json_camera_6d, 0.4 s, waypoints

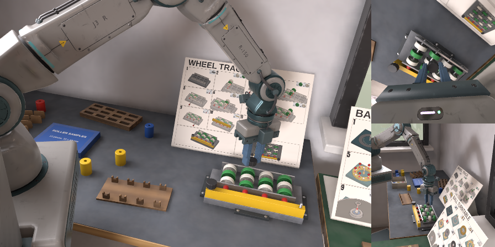R 182 98 950, -6 87 50, 90 -16 40, 28. Base. Camera 648, 7 -87 -50
{"arm": {"position": [0.182, 0.098, 0.950], "rotation": [-0.426, -0.475, 0.770, 0.902, -0.162, 0.400], "gripper": 0.028}, "base": [0.000, 0.000, 0.000]}

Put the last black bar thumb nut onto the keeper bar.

{"arm": {"position": [0.259, 0.141, 0.880], "rotation": [-0.834, -0.319, 0.450, 0.548, -0.391, 0.739], "gripper": 0.017}, "base": [0.000, 0.000, 0.000]}
